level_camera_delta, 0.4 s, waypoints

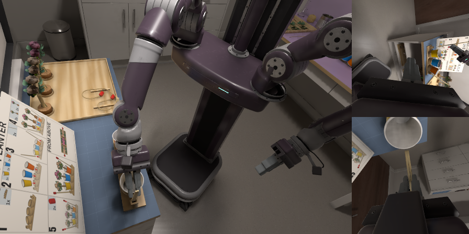R -29 578 219, 16 81 -56, 96 1 29, 11. L 377 581 314, -65 70 -29, -74 -67 4, 0. Base. Camera 762, 11 75 66, 99 -15 0

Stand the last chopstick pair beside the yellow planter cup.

R498530507500500500489 L500500500500500500500 B500500500
